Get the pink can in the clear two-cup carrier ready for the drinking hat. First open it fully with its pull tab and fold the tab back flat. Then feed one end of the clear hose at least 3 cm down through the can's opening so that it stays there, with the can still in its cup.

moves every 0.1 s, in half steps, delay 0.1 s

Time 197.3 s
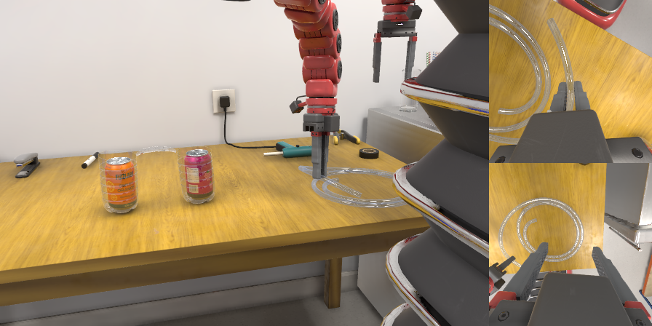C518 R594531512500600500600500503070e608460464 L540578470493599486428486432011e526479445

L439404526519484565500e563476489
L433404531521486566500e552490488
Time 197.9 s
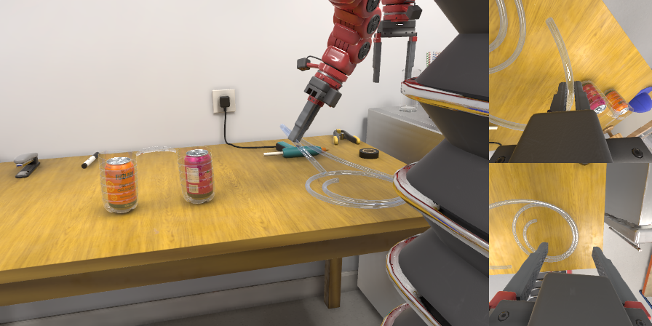C518 R594531512500600500600500503070e608460464 L525557477446584498449466421011e540472441

L412418524530490562500
L407422520532492563500
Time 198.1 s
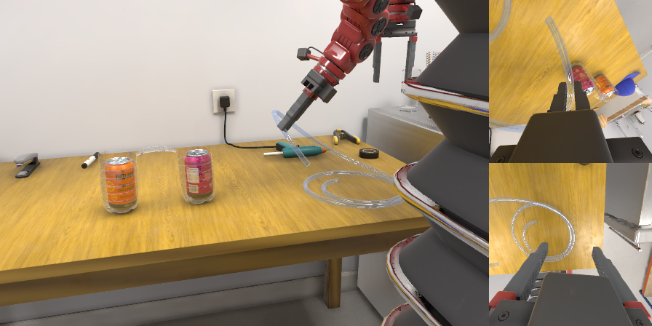C518 R594531512500600500600500503070e608460464 L517549480430572503460465415011e546471440

L402428517533494561500
L403432515535496562500
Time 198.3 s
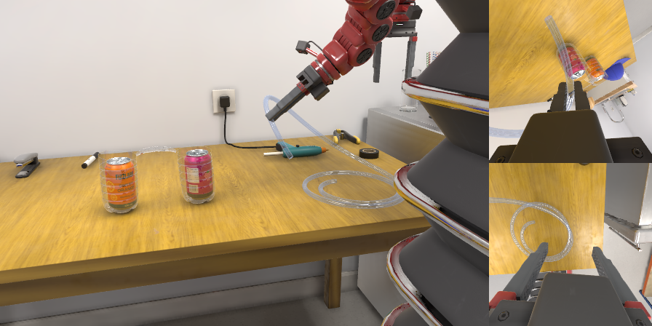C518 R594531512500600500600500503070e608460464 L509543482419559507468466412011e549472440

L400438512535498560500
L398446509537500560500
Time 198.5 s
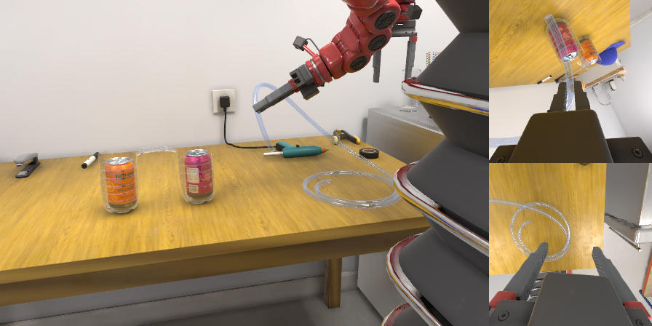C518 R594531512500600500600500503070e608460464 L501538483411544511474470408011e550475439

L396454508538502559500
L393466507533504553500
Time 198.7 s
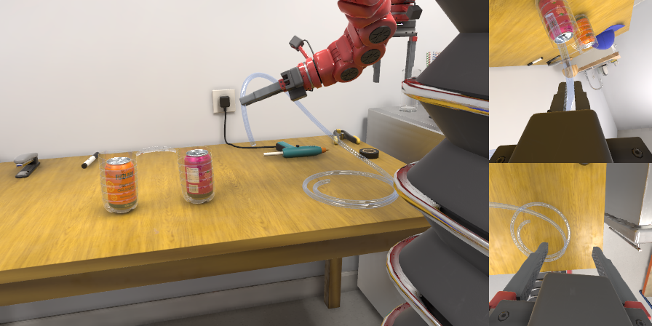C518 R594531512500600500600500503070e608460464 L495535484406532514477474406011e550477439

L389480504528506543500
L403496500518504529500
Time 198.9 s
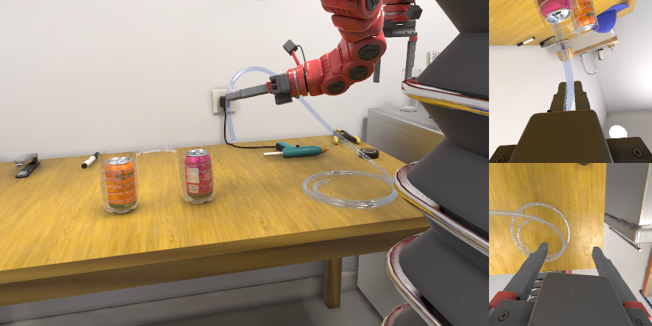C518 R594531512500600500600500503070e608460464 L487533485403517517480479404011e548483440

L419508497e444544509
L449510496e456532505
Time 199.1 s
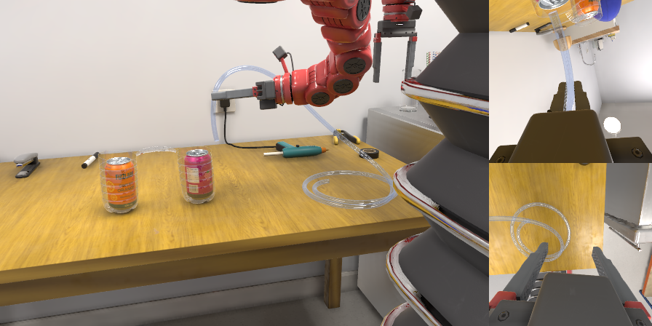C518 R594531512500600500600500503070e608460464 L479533485402508519480483404011e544487440

hold
hold
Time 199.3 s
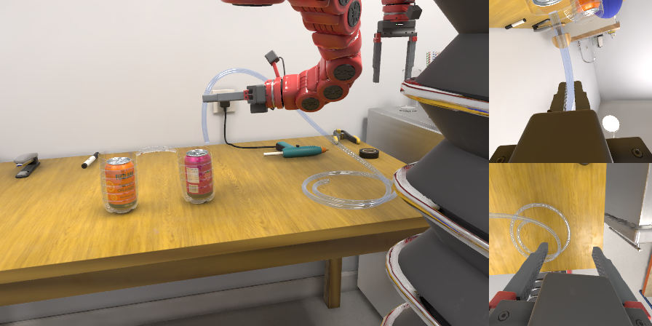C518 R594531512500600500600500503070e608461464 L475534485402506519480483403011e539490441

hold
hold
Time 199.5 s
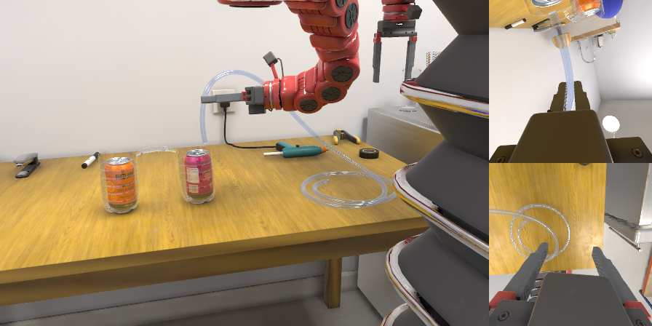C518 R594531512500600500600500503070e608461464 L475534485402506519480483403011e538491441

hold
hold
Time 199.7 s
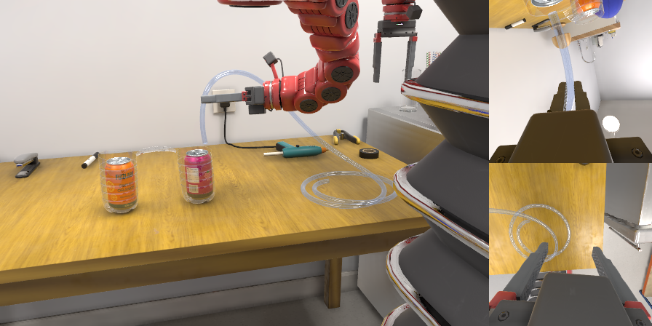C518 R594531512500600500600500503070e608461464 L475534485402506519480483403011e538491441

L497498497503500499500
hold
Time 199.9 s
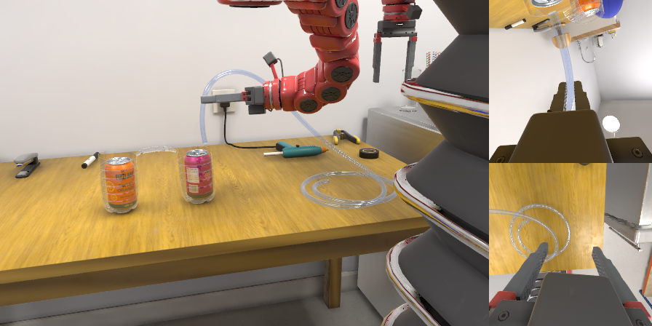C518 R594531512500600500600500503070e608461464 L474534485402506519480483403011e538491441

hold
hold
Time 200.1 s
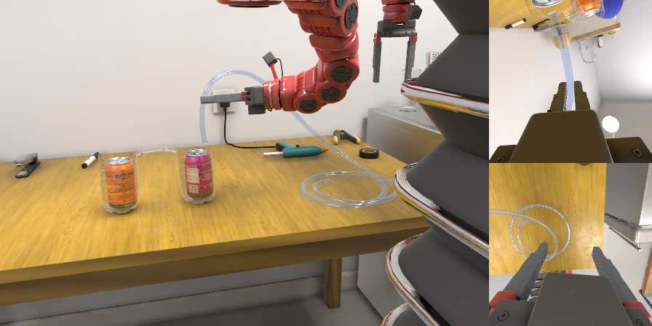C518 R594531512500600500600500503070e608461464 L474534485402507519480484403011e538491440

hold
L492504499
L485508501
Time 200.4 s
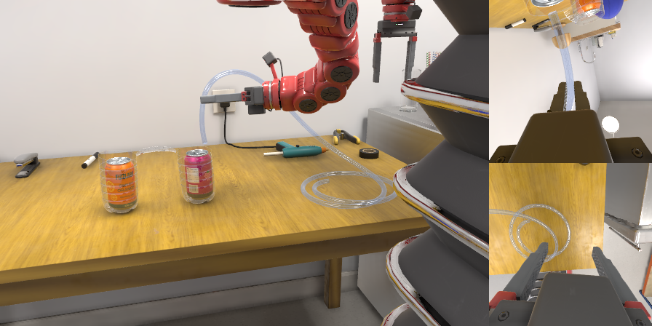C518 R594531512500600500600500503070e608461464 L474534485402507519480484403011e538491440

L483516501
L485518499
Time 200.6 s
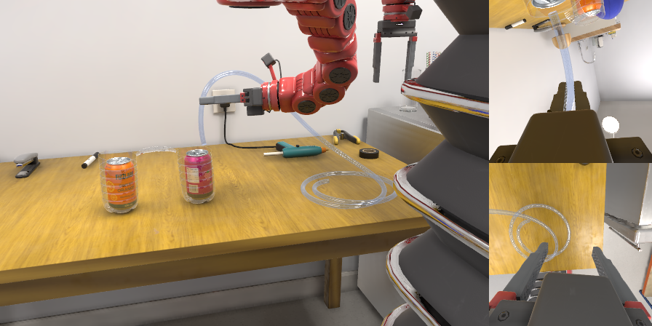C518 R594531512500600500600500503070e608461464 L473535485402507519480484403011e537491441

L490514499
hold
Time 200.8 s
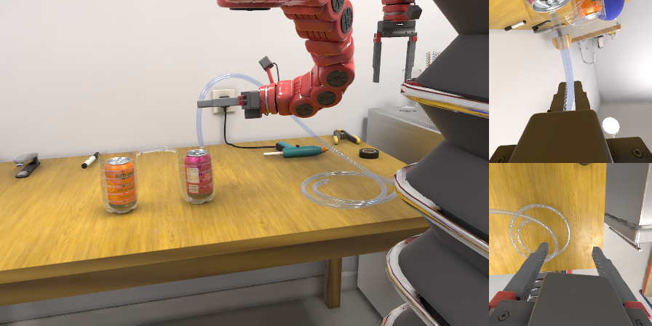C518 R594531512500600500600500503070e608461464 L472537485402507519480484403011e536493441

hold
hold
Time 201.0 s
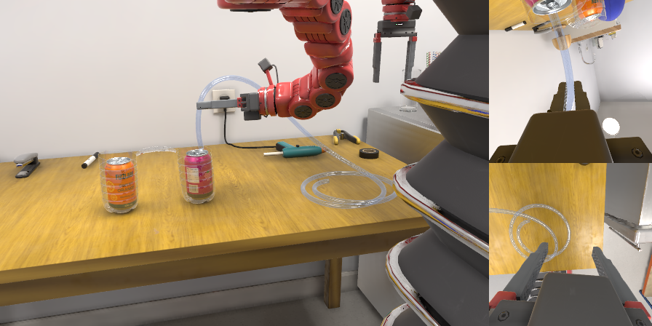C518 R594531512500600500600500503070e608461464 L472538485402507519480484403011e536494442

L499498497
hold
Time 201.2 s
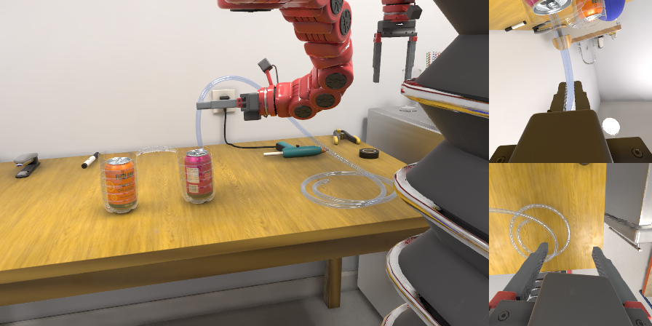C518 R594531512500600500600500503070e608461464 L472538485402507519480484403011e536494442

hold
hold
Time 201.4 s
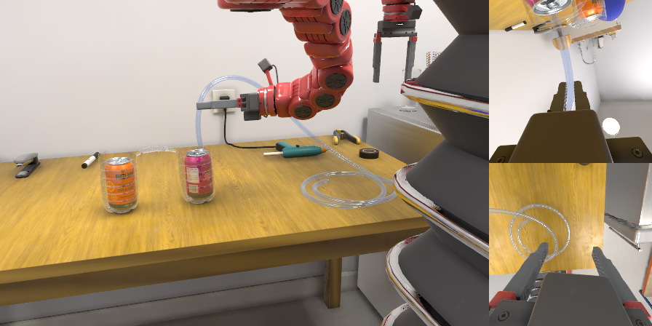C518 R594531512500600500600500503070e608461464 L472538485402507519480484403011e536494442

L501504498
L503510499
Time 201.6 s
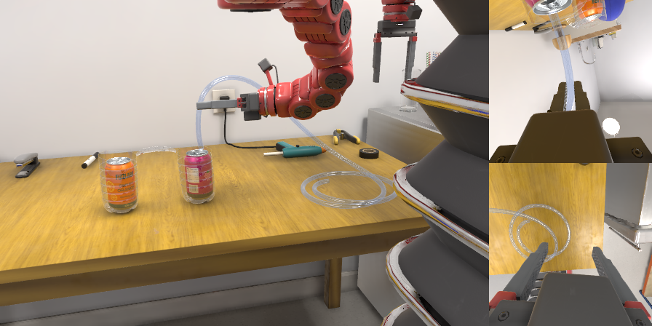C518 R594531512500600500600500503070e608461464 L472538485402507519480484403011e536494442

L503516499
L503520497
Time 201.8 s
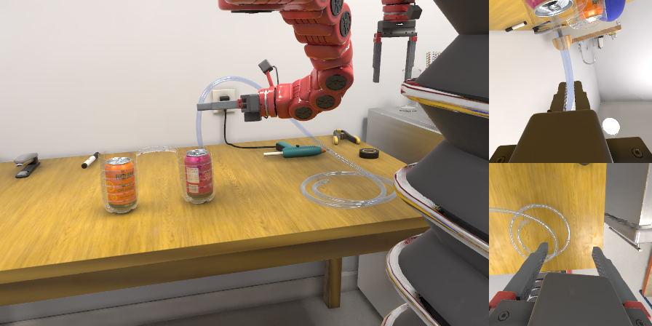C518 R594531512500600500600500503070e608461464 L472539486402507519480484403011e536494442

L504526499500502500500
L507530498501502503500
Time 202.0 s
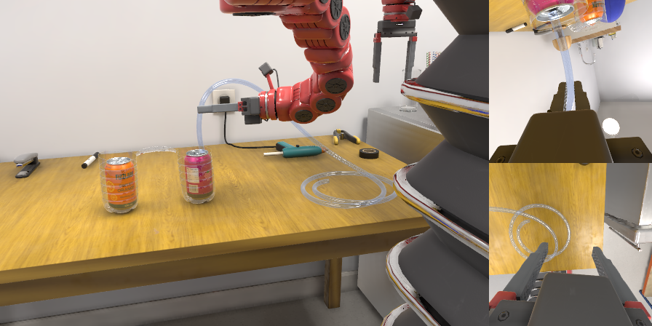C518 R594531512500600500600500503070e608461464 L472540485402506519480484403011e536496442

L506536500
L504542499
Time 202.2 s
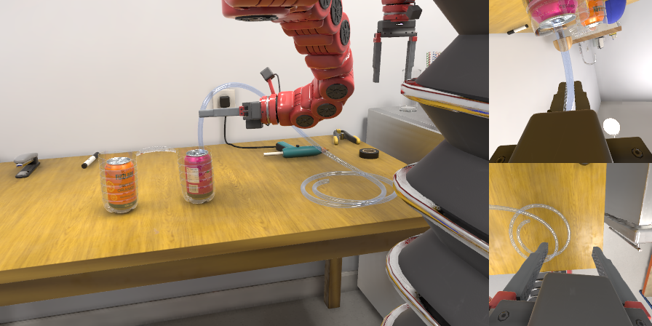C518 R594531512500600500600500503070e608461464 L473543486402506519480484403011e536499442

L503552499
L499554497501500498500
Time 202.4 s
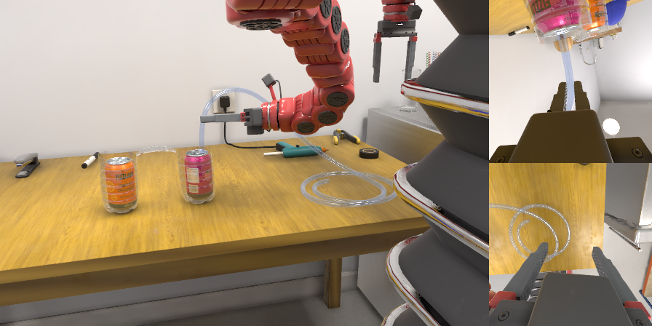C518 R594531512500600500600500503070e608461464 L474547486402505519480484403011e536503442

L497556497500500494500
L495556496501500490500
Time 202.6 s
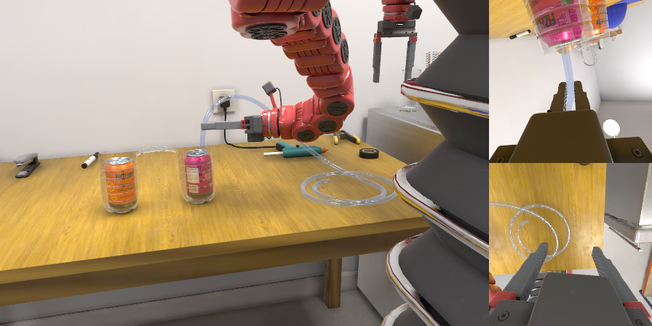C518 R594531512500600500600500503070e608461464 L474551486402506519480484403011e535508441

L493550496499500489500
L493544496499502489500
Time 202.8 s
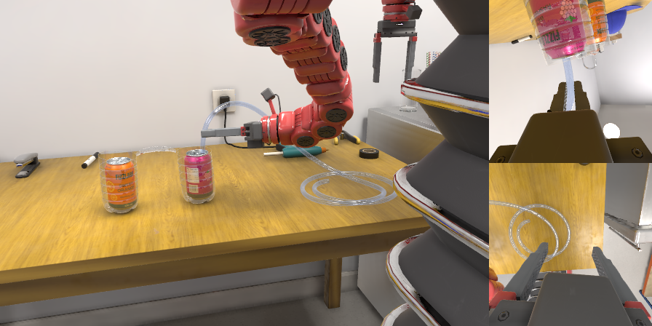C518 R594531512500600500600500503070e608461464 L473557486402509519480485403011e535513441

L495528496
hold
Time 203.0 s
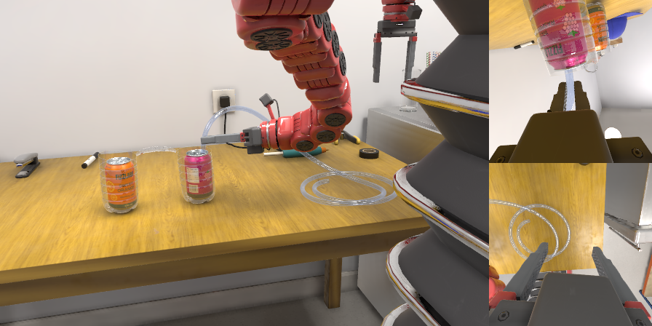C518 R594531512500600500600500503070e608461464 L473559486402511519479485403011e535514440

L497502497
hold
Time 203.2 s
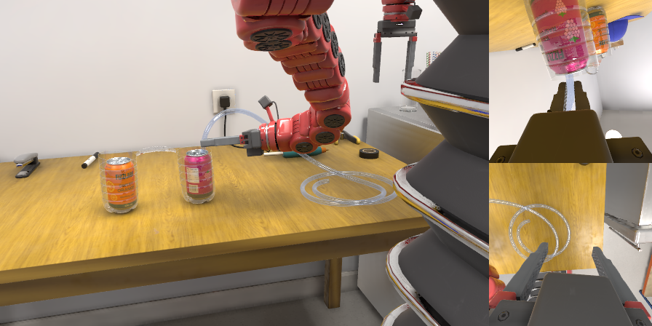C518 R594531512500600500600500503070e608461464 L473560486403512520479485403011e534514440

hold
hold
L499498497500498500529
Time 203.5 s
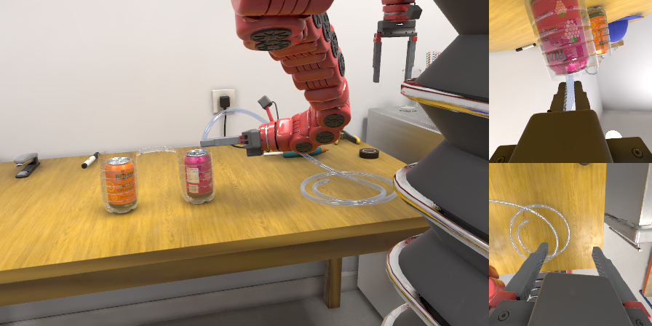C518 R594531512500600500600500503070e608461464 L473560486403512520479485403011e534514440

hold
L501498496
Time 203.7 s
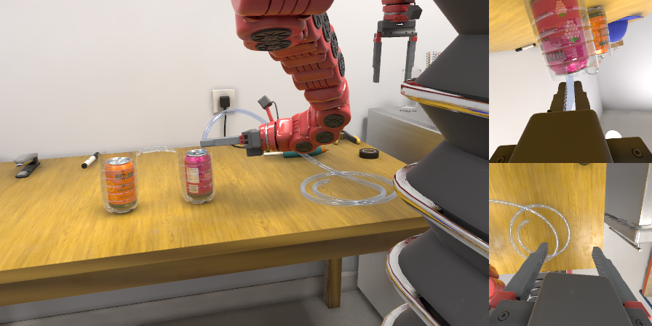C518 R594531512500600500600500503070e608461464 L473560486403512519479485403011e534514440

hold
hold
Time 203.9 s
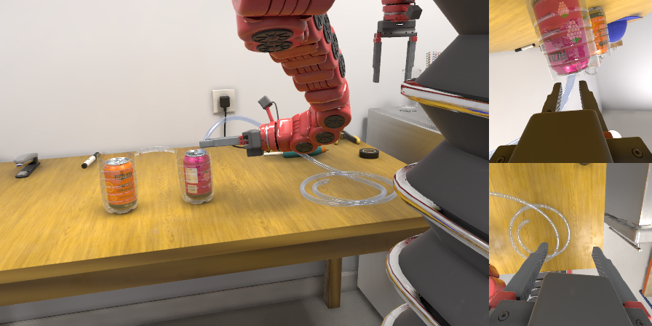C518 R594531512500600500600500503070e608461464 L473561486402512519480485403034e534515440

hold
hold
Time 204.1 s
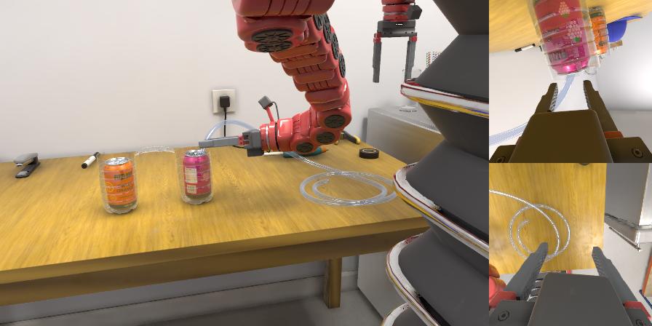C518 R594531512500600500600500503070e608461464 L473561485402512519480485403040e534515440

L501496498
L508492496
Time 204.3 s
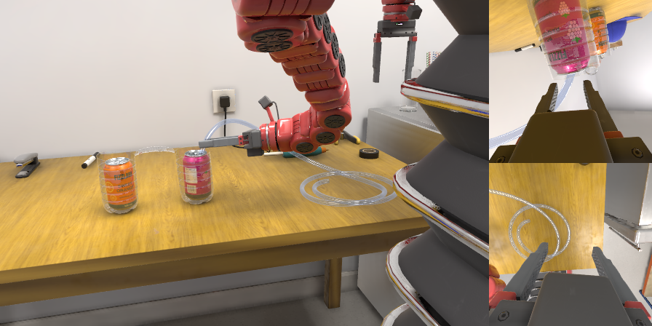C518 R594531512500600500600500503070e608461464 L473561485402512519480485403040e534515440

L532480492
L559466486
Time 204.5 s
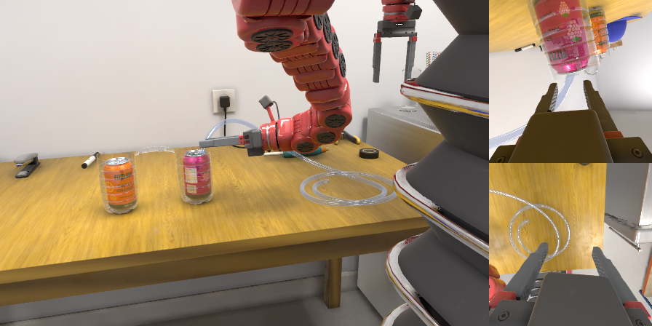C518 R594531512500600500600500503070e608461464 L473560485402512519480485403040e534514440

L580450482
L588442480e573444496
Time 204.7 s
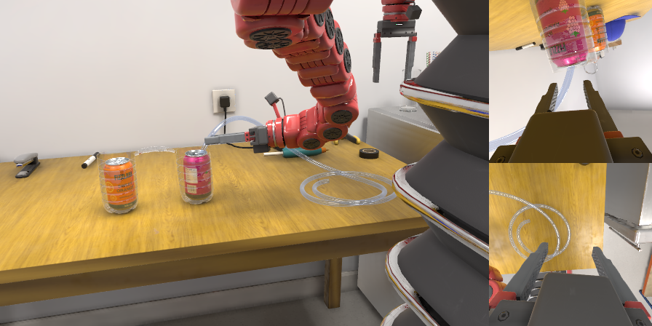C518 R593531512500600500600500503070e608461464 L478557485403512519479485403040e537512440

L586432480
L578428481e587422505
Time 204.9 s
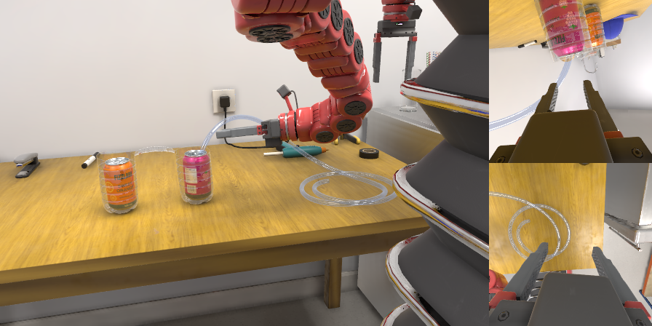C518 R594531512500600500600500503070e608461464 L487552483403512520479485403040e545505439

Re496498505 L556446484e566440503
L531464489
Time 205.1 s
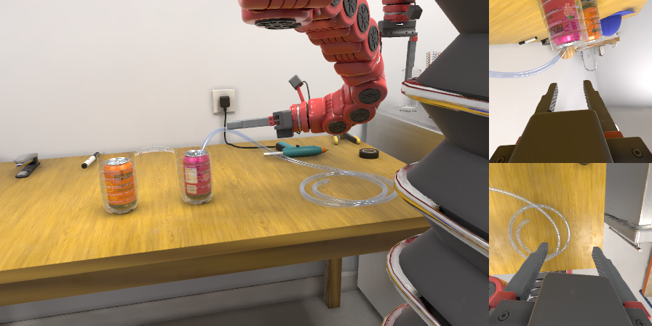C518 R594531512500600500600500503070e608461464 L491548482403512520479485404040e548502439

L511486491
L503494497500500500500
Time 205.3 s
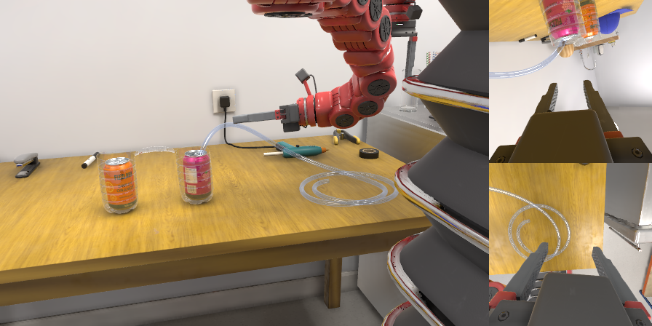C518 R594531512500600500600500503070e608460464 L494545481403512519479485403040e553498439

hold
L499496497
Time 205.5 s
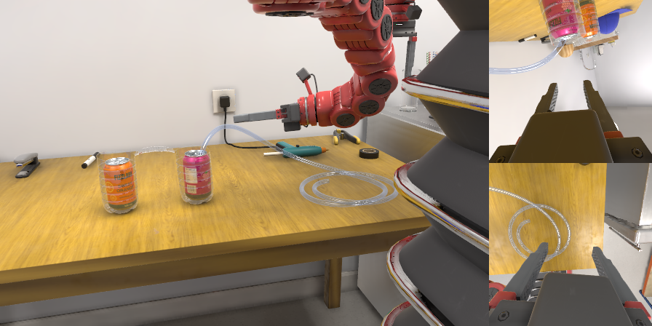C518 R593531512500600500600500503070e608460464 L494545481403512519479485403040e553497439

hold
hold
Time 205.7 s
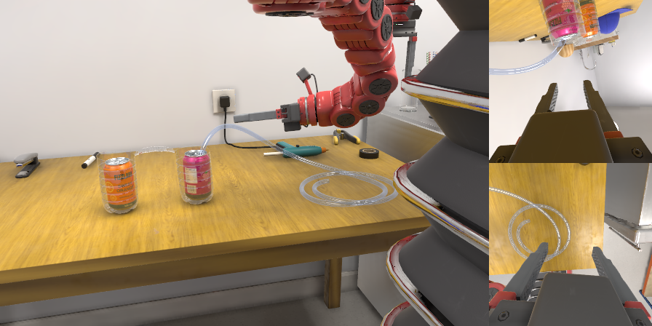C518 R594531512500600500600500503070e608460464 L494545481403512519479484403040e553497439

hold
hold
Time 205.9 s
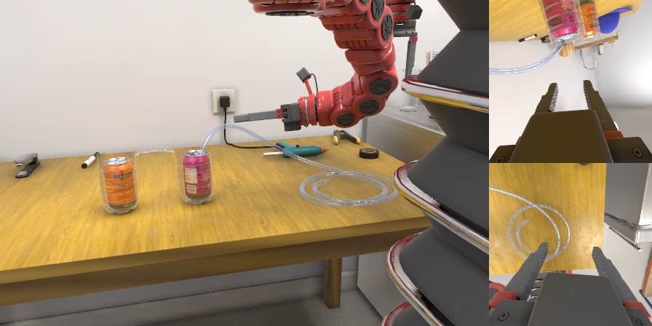C518 R594531512500600500600500503070e608460464 L494545481403512519479484403040e553497439

L499498497
hold
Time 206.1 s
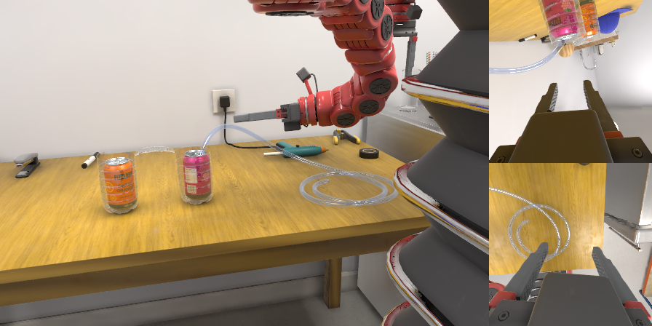C518 R594531512500600500600500503070e608460464 L494545481403512519479485403040e553497439

hold
hold
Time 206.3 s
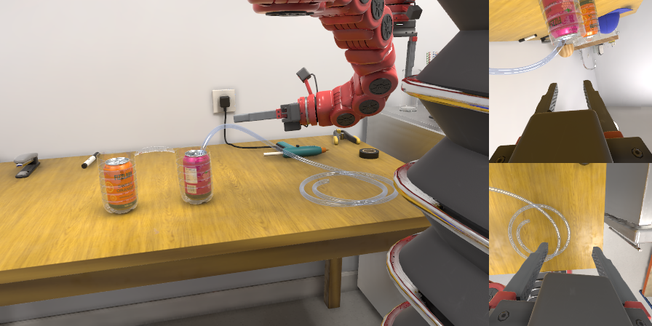C518 R594531512500600500600500503070e608460464 L494545481403512519479485403040e553497439

hold
hold
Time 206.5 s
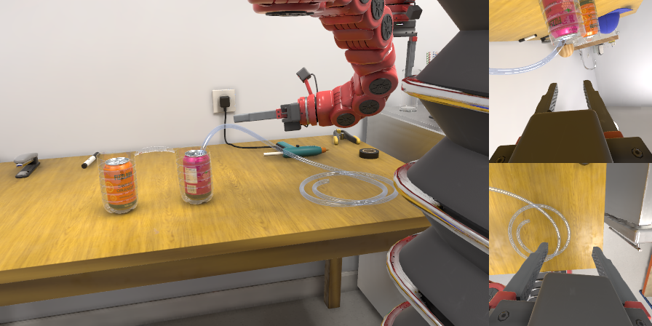C518 R594531512500600500600500503070e608460464 L494545481403512519479485403040e553497439

done
